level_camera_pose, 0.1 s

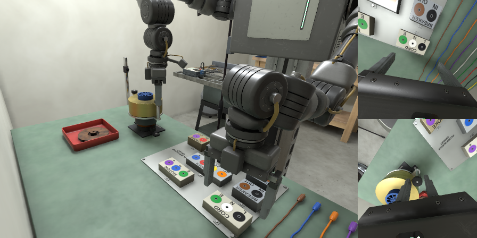R -66 242 722, 0 100 0, 14 0 -99, 34. L 118 293 318, 0 100 0, 74 0 -67, 110. Base. Camera 1253, 1 40 92, 100 -3 0
R483561431500600500514500401034 L529573329500600500574500433110 B500500500

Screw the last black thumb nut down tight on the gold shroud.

R483561431500600500514500401000
